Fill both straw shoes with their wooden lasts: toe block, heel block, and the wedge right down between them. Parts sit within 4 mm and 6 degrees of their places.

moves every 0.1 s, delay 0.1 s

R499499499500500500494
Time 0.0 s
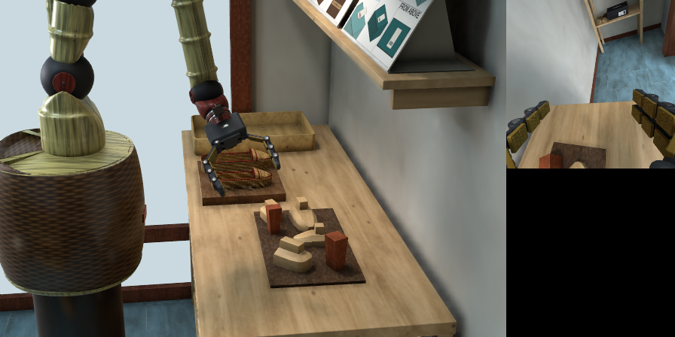C522 R498671649541556428409531473132e441531695

R500501503
R502503510500500500480
R506507521
R509511530501500501465
R512514538502500503500
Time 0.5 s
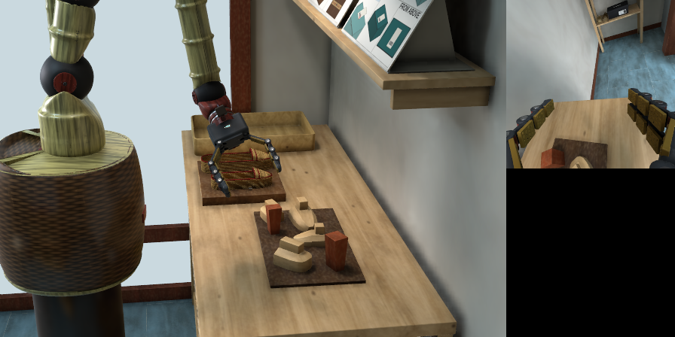C522 R501674657540556428409531473113e445534701

R514516544503500505462
R515517547504499505500
R514518547505499505467
R514517547505499506500
R515517547505500506482
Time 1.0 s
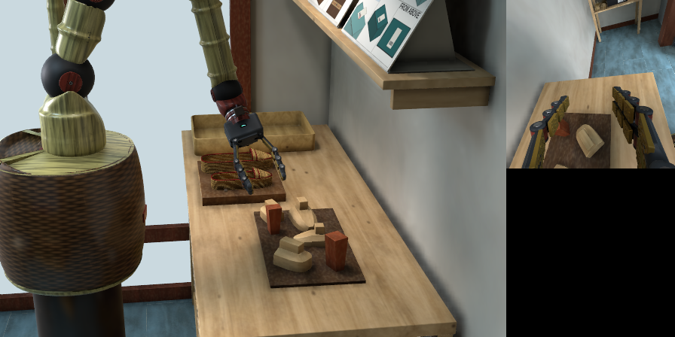C522 R508684681535564431406524474067e451541715

R516517547504500506500
R516518546504499506500
R515518547505499506500
R515517547505499506500
R515517546505499506500
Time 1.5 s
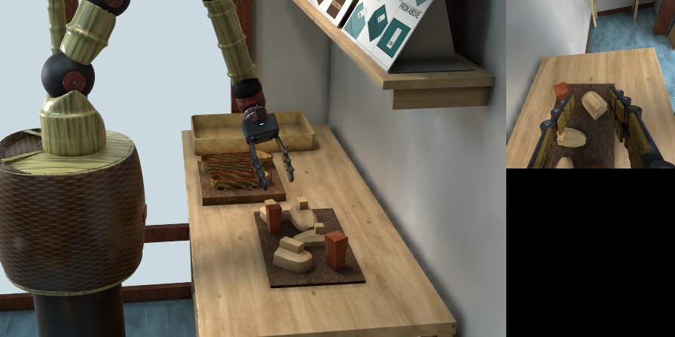C522 R517694706527571436404515476058e457549729

R515517546505499505500
R516517546505500505500
R516517547505500506500
R516518547505499506500
R515518546505499505500
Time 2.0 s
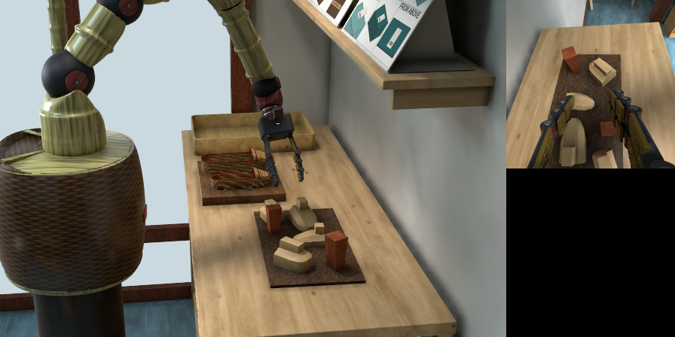C522 R525704732520578441403506476058e462561740

R515519545505499505500
R515519545504499505500
R513520540503500504500
R511520534503500502500
R508517524
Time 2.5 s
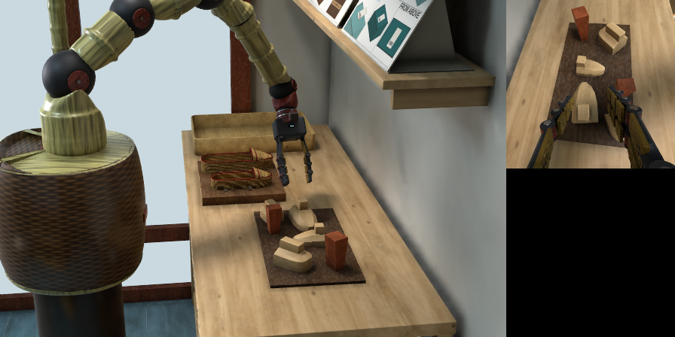C522 R532715754513583445403500476058e467577750

R504514513
R501508504
R500502500
hold
hold
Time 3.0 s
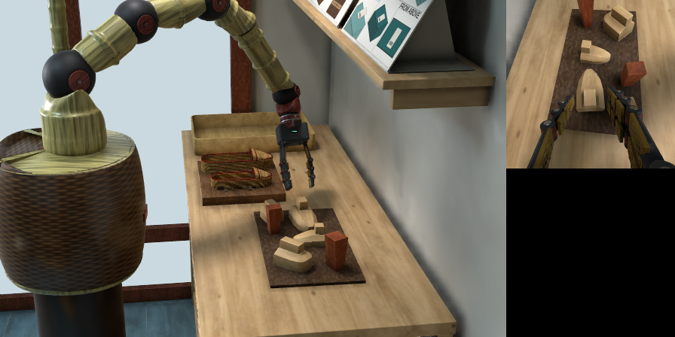C522 R533720758513583446403500476058e468582753

hold
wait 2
R498497498
hold
R498497498
hold
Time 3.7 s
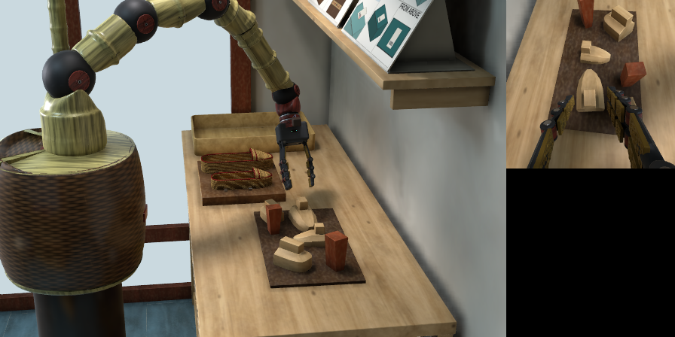C522 R533719758514583446403500476058e468582752

hold
R500506499500500500487
R500513499
R500518497
R500518497
R499516497
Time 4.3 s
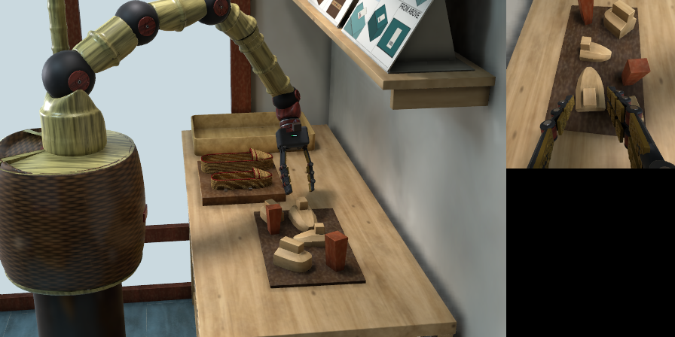C522 R534724758513583446403500476057e469586753

R499511497
R499505498
hold
hold
R499498499500499500468
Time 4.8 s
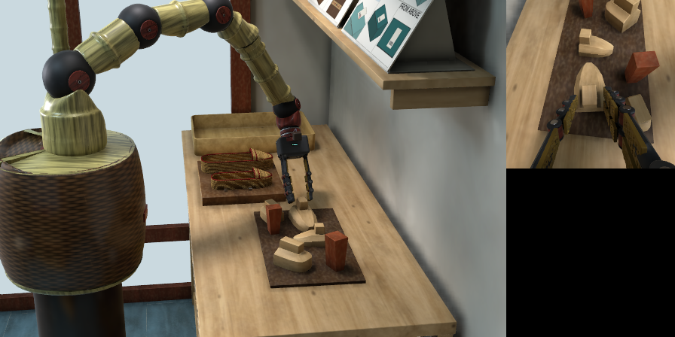C522 R534730757513583446403500476045e470590753

hold
hold
hold
hold
hold
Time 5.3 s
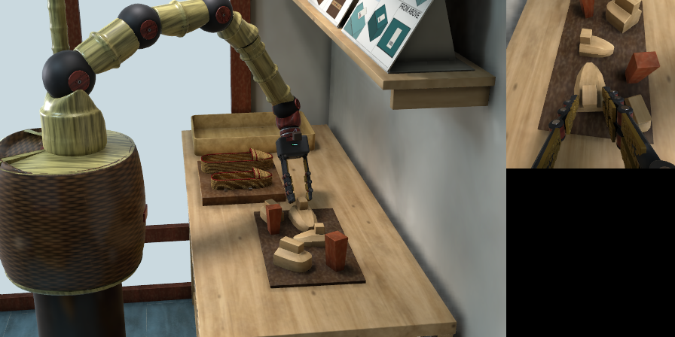C522 R534730757514583446403500475034e470590753

hold
R498498498
hold
hold
hold
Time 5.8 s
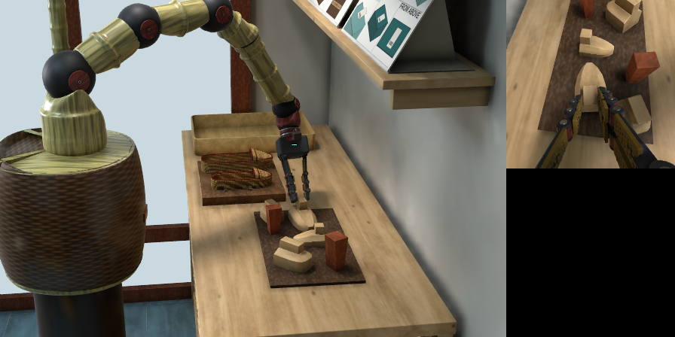C522 R534730757514583446403500475025e470590753

hold
R499488499
R497476501
R491461510501499500500
R481456520501496500500
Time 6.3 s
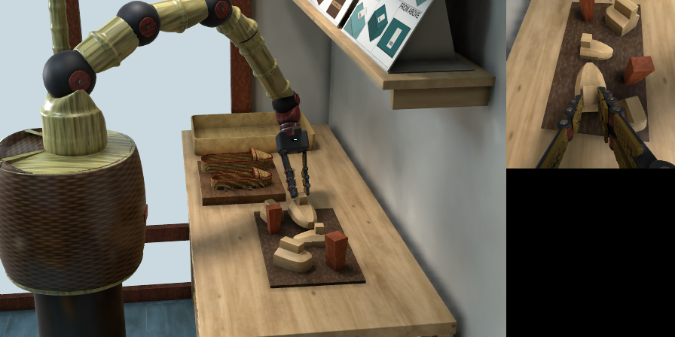C522 R532722758514584447403500474025e467583753

R472458533501488500500
R464466542502481501500
R461475546503476502500
R461480546504474503500
R461484545504473504500
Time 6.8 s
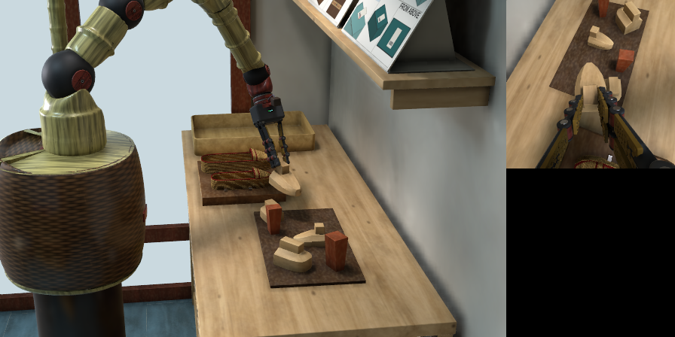C522 R517708777527586457415501448025e453567758

R462485546504473504500
R461486546503473504500
R460486546503473504500
R461485547503473504500
R461485547502473505500
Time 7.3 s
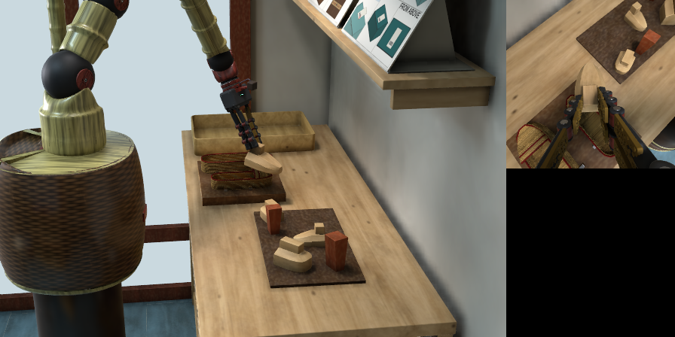C522 R495700804538590481454500411025e433553763

R462486547502473505500
R462487547501473505500
R462488548501473505500
R462490549501474505500
R464498546501480504500
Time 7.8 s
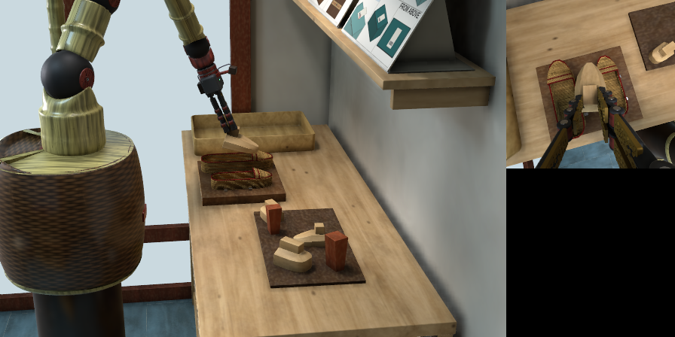C522 R477695826535593498496499400025e423549766

R469506540501487503500
R479513526500493501500
R490514514
R496509503
hold
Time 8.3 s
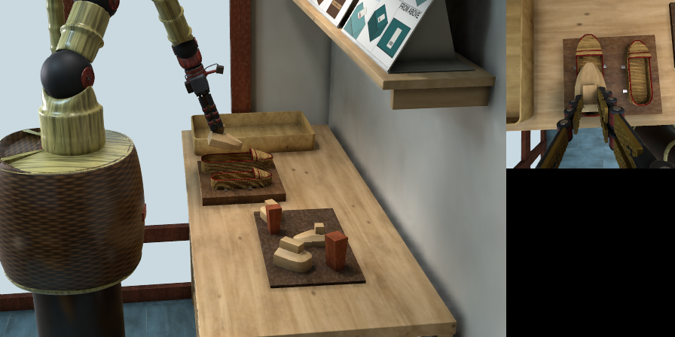C522 R466701842532595503513499401025e418555773

R499497498501500500500
hold
hold
hold
hold
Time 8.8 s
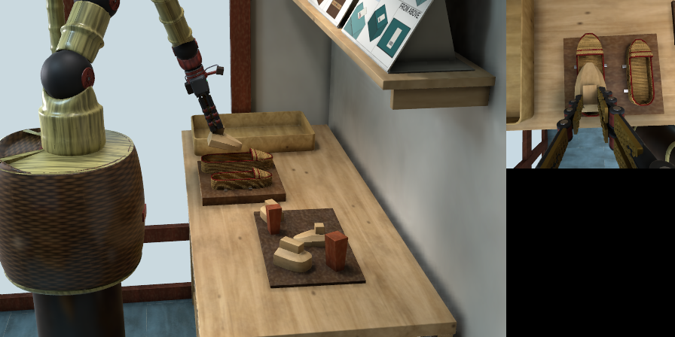C522 R466701841532595504513500401025e418555773

R500502498
R501506498
R502510498
R503509499
R504509499
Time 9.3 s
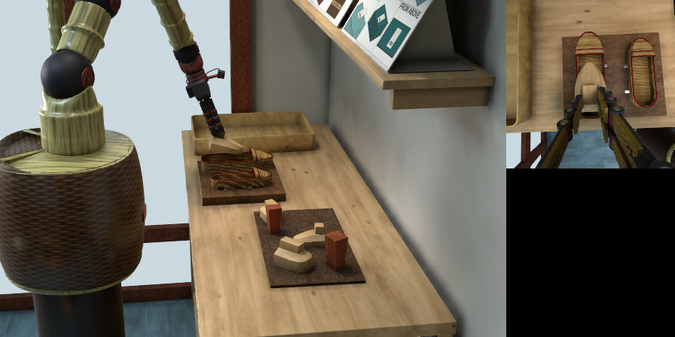C522 R467706841532595504513500401025e419558775

R505507499
R506506499
R507506499
R509506500
R509505500
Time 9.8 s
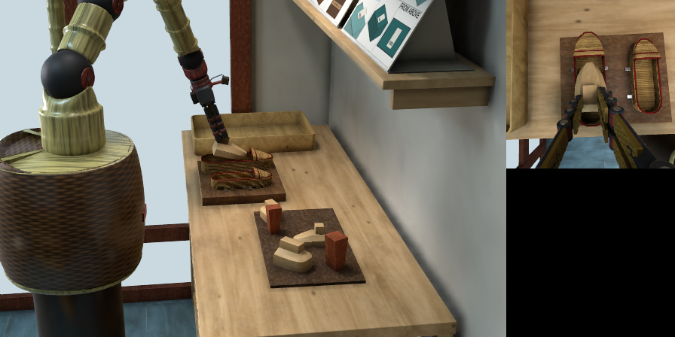C522 R471711841532595504513500401025e422563776

R508505501501500499500
R507507500501500497500
R506509499501500495500
R505509500501500493500
R504508499501500491500
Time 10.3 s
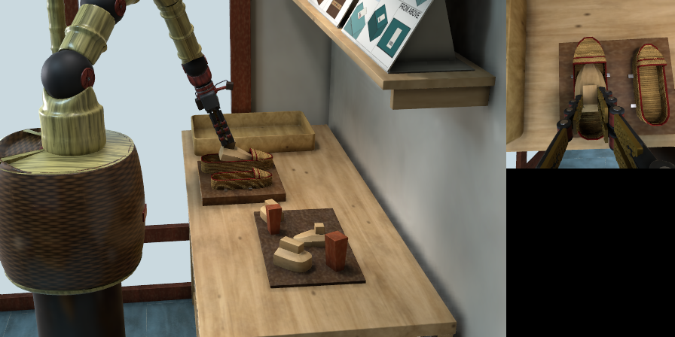C522 R475715842536593505513500401025e424566778

R504507500501500489500
R505507499502500489500
R506507500502500490500
R508505500502500492500
R510503501501500493500
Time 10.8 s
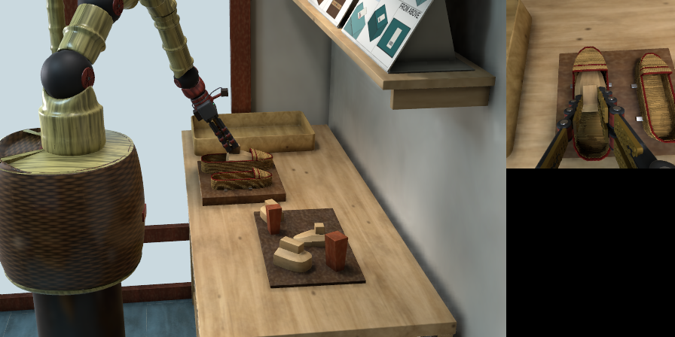C522 R479721843552585507513501401025e421574781

R513500501
R514499501
R513497500
R509497500
hold
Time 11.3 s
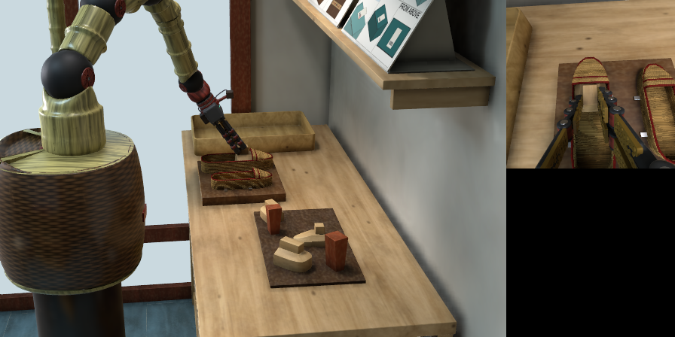C522 R486721843554584507513500401025e423577781

R500498499
hold
hold
R499498499500500500518
hold
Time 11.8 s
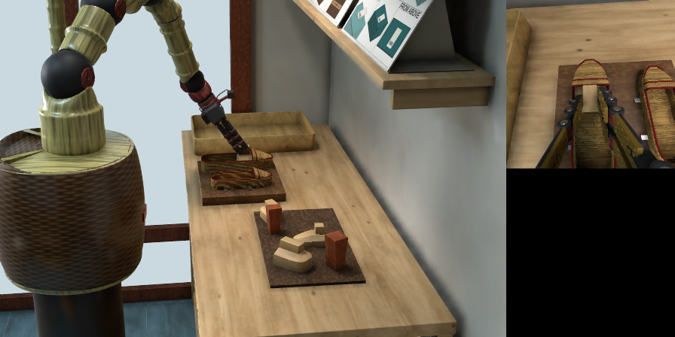C522 R486722844555583507513500401025e424578781

Re504501506
hold
R499498498
hold
hold
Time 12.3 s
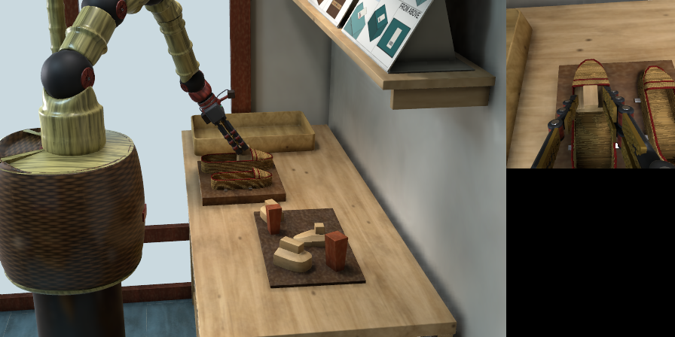C522 R486721844555583507513500401043e424577782

hold
R497490498
R496481496
R498473486
R501473473500501500500
R505480458500503500500
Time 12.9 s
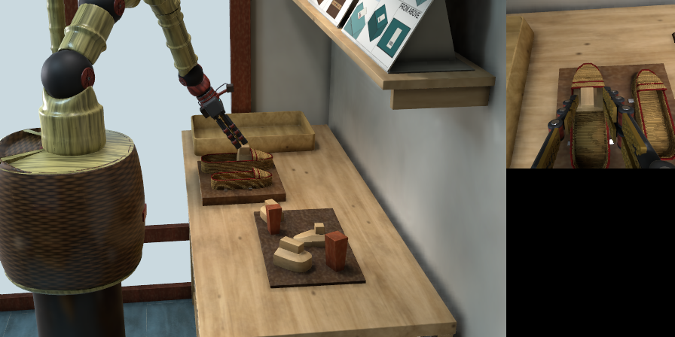C522 R486713839555583507512500401043e423568777

R508489448500505500500
R511496443500507500500
R512498443500509500500
R512500443499510500500
R512500444499510500503
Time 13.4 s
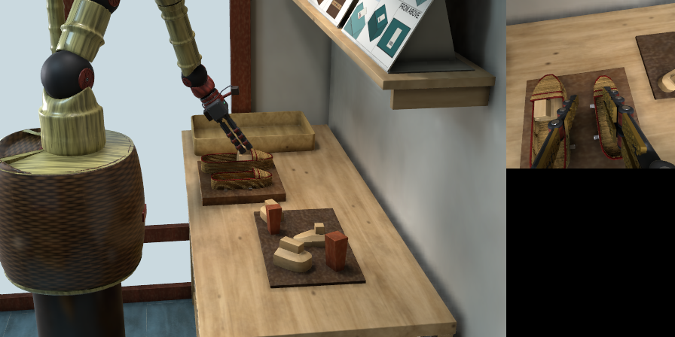C522 R492711811555584501500501400043e428560765

R512500444499510500500
R512501443500510500506
R512501442500510500500
R512501443499510500509
R512501443499510500500
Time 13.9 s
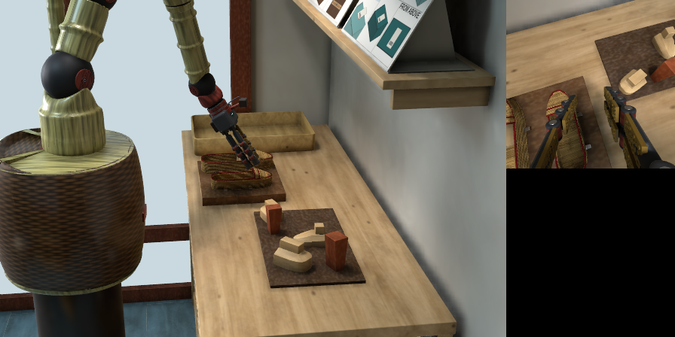C522 R498712785554584493485501401051e434557756

R512501443499510500500
R512501443500510500500
R512501444500510500505
R512501443499510500500
R512501443499510500500
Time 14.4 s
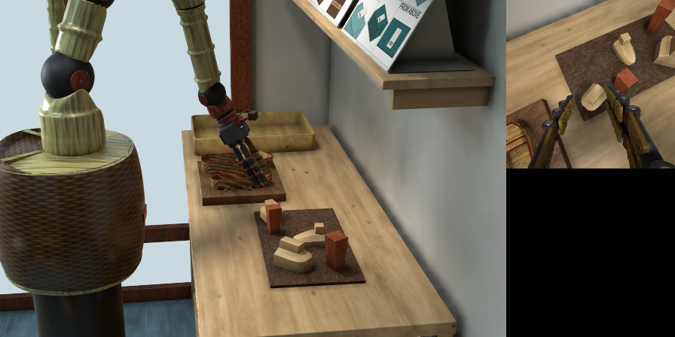C522 R505713756551584483468501405057e441556743

R512501444500510500500
R512500444500510500500
R512500444499510500500
R512501444499510500500
R512502444500510500500
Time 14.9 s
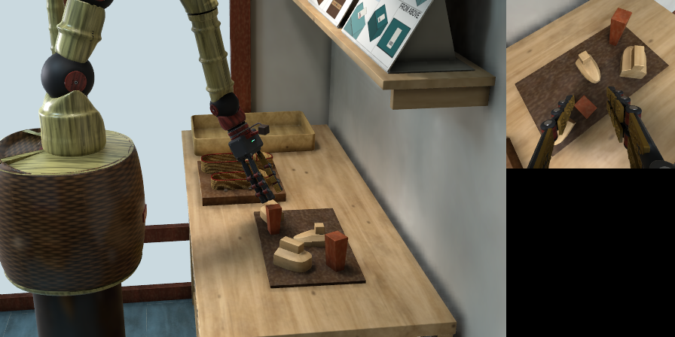C522 R513714724546585474450500413057e451556726

R512501443500510500500
R512502443499509500500
R511504445499507500500
R510506451499505499500
R508508458
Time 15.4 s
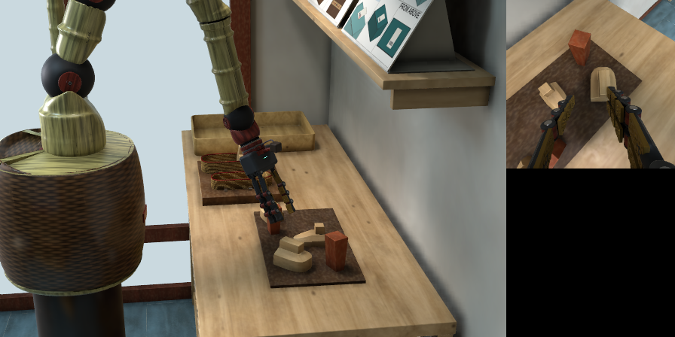C522 R520717697542585468439500421057e458558710

R505509471
R503509483
R500505493
R499501498500501500500
hold
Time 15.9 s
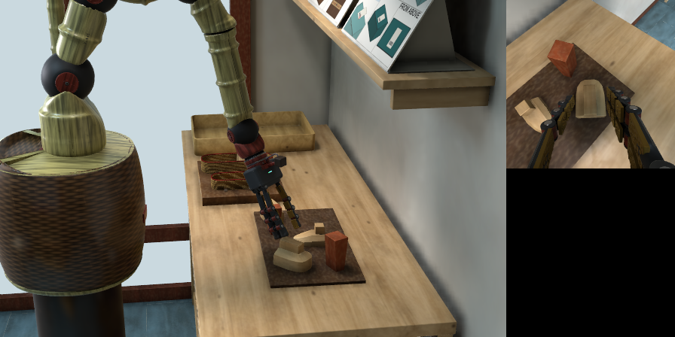C522 R522721688542585467438500422057e460562704

R499499499500500500500
hold
hold
R499504499500500500489
R499510498
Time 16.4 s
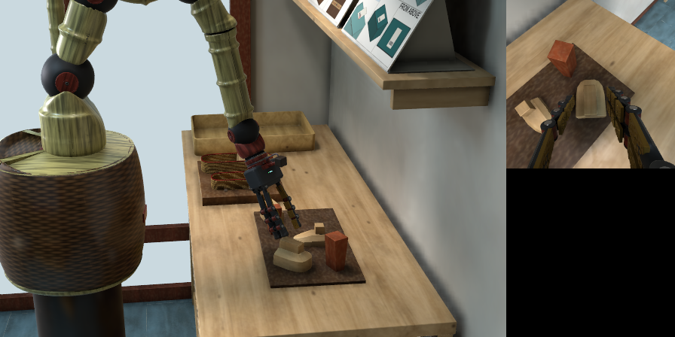C522 R522721688542585467438500422057e460562704

R499514498
R500514498
R500512498
R500509498
R499504498
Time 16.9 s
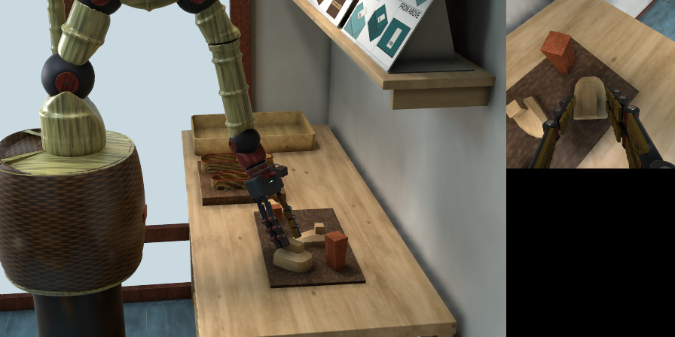C522 R522728688541585467438500422050e463569705

hold
hold
R499498499500500500468
hold
hold
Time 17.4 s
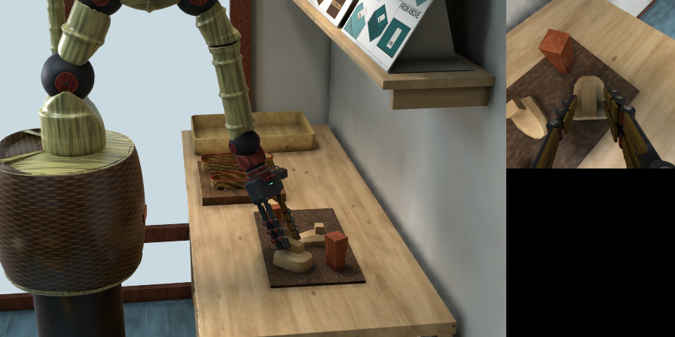C522 R522729688541585467438500422046e464570705

hold
hold
hold
hold
hold
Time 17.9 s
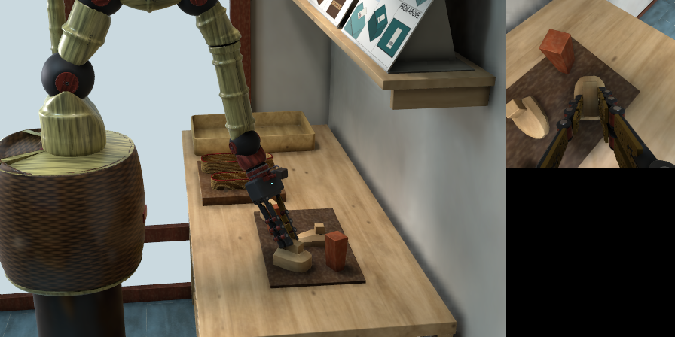C522 R522729688541585467438500422025e463570705

hold
hold
hold
hold
R499488499
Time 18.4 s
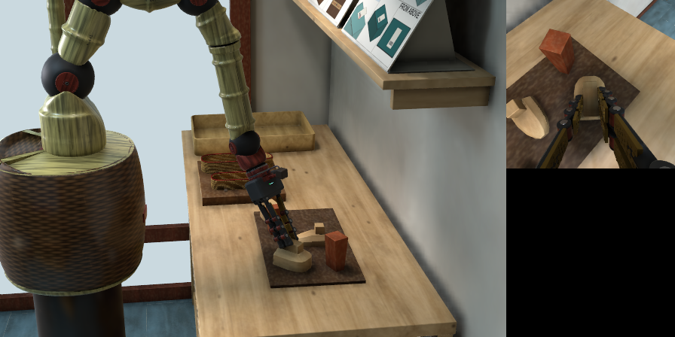C522 R522729688541585467438500422025e463570705

R498476500
R498460505
R494450513500501499500
R489448529501506500500
R485454543501511501500
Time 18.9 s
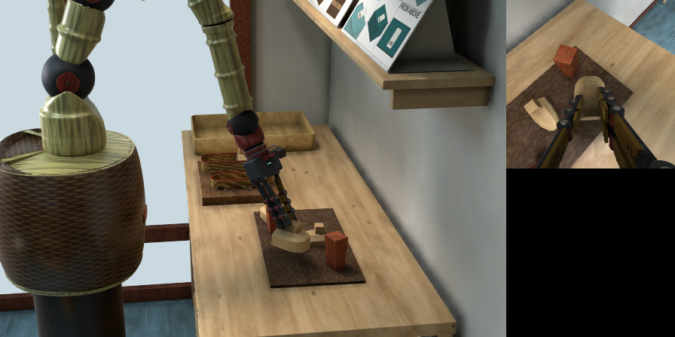C522 R521713691542585467437500422025e458558705

R484468553501518501500
R483480557501524502500
R482489558502527502500
R482493558503527502500
R480496556504528501500
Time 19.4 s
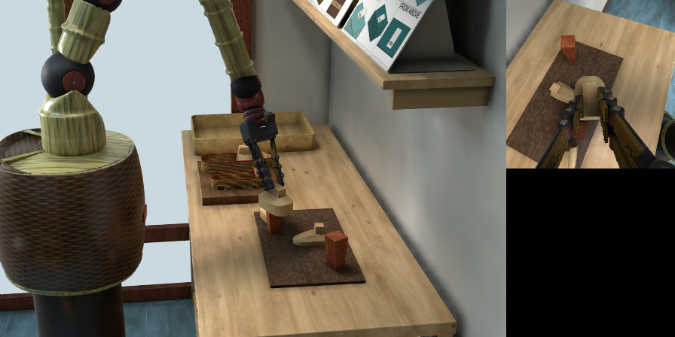C522 R512701719525586456413500451025e453546724

R480496556504528501500
R480496557504528501500
R481496558504529501500
R481497557504529500500
R481496556503529500500
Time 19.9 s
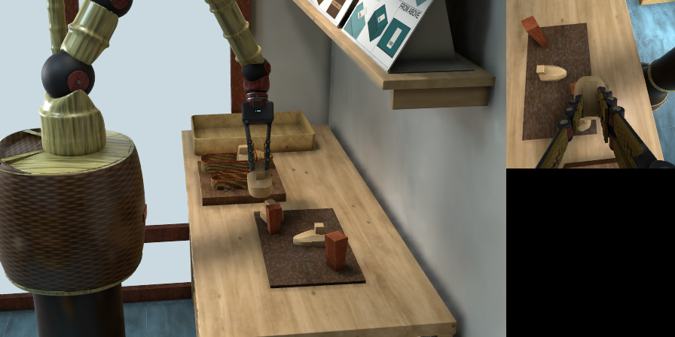C522 R501699751498589455400500504025e452553743

R481496556503529499500
R480496556504529499500
R480496555504528499500
R480495555504529499500
R480495556503529499500
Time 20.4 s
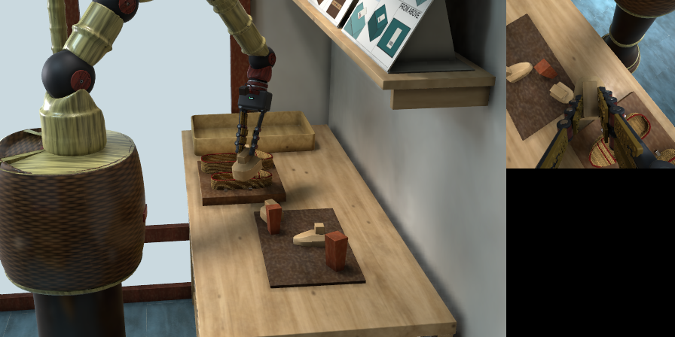C522 R492698780479591465415501552025e451560753

R480496556503529498500
R480496555503529498500
R479495555503529498500
R479495555503529498500
R478497555502529498500
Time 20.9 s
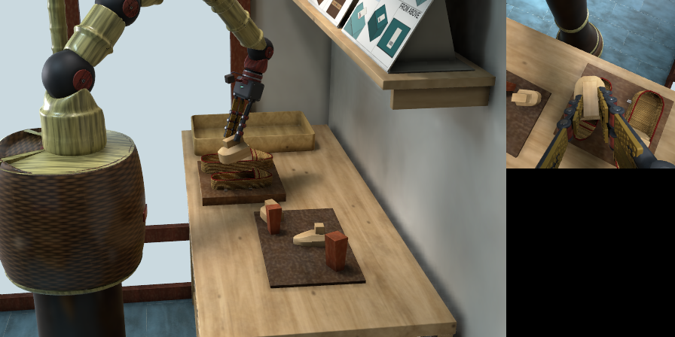C522 R482697809469593482451501587025e448564760

R478498558502527498500
R477502559502524498500
R478508555501518498500
R481514546501511499500
R488517530
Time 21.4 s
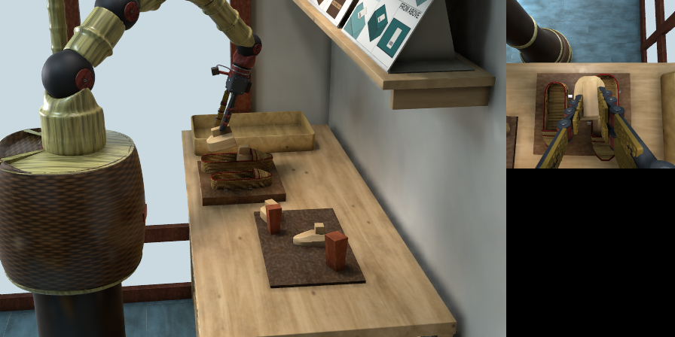C522 R471701837468594494485501599025e443573771

R494515515502502500500
R497509504
hold
hold
hold
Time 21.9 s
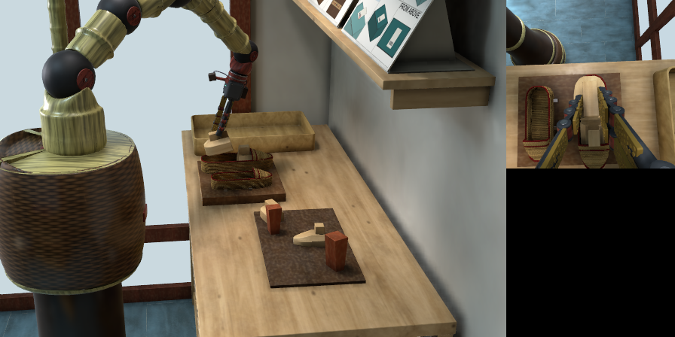C522 R470706841467594496487500599025e443577773

hold
hold
R501502500500501500500
R503505501
R502509500
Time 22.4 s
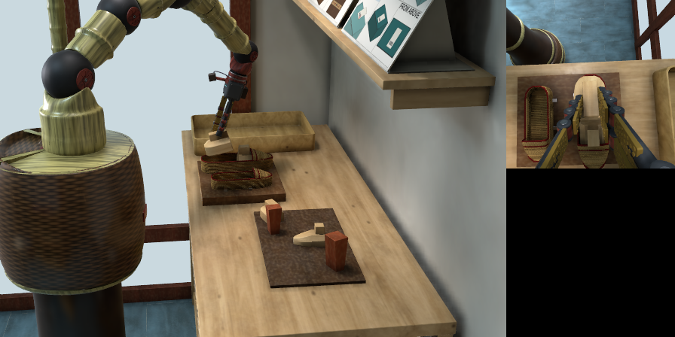C522 R470708842467594496488500599025e444579774

R499510500
R496510499500500500500
R495508499
R496508498500500502500
R498508498500500504500
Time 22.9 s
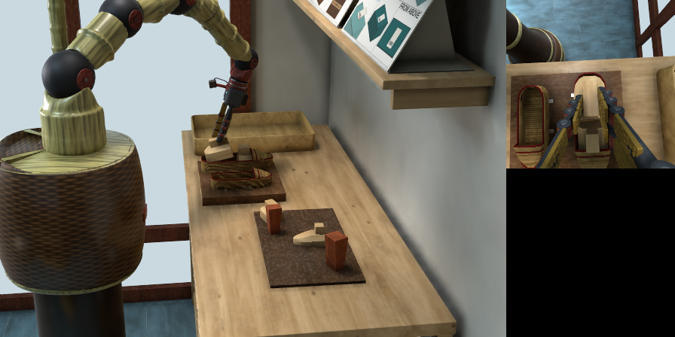C522 R470713842467594496487500599025e444582775

R501508498499500506500
R503508499499500507500
R503508499499501508500
R502506499499501508500
R502505499499500508500
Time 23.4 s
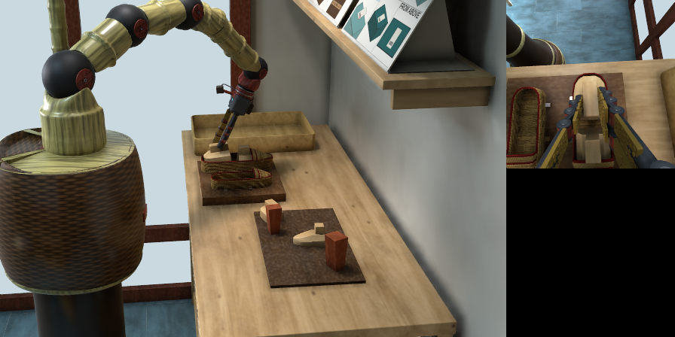C522 R471719842454589494488501599025e450596776

R501503499500500507500
R500502498500500505500
R499501498500500504500
hold
hold
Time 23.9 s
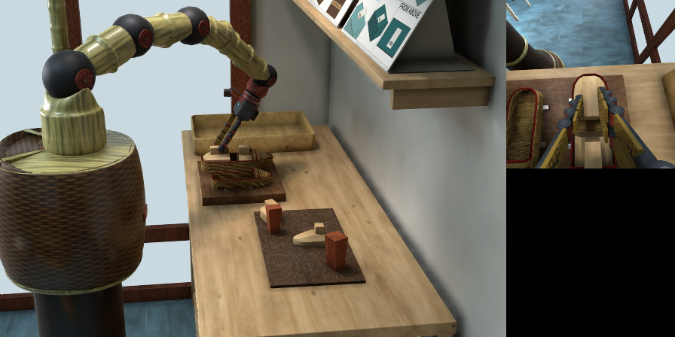C522 R472721842447584493488501599025e453605776

hold
hold
R498498499500500500519
hold
Re502508503
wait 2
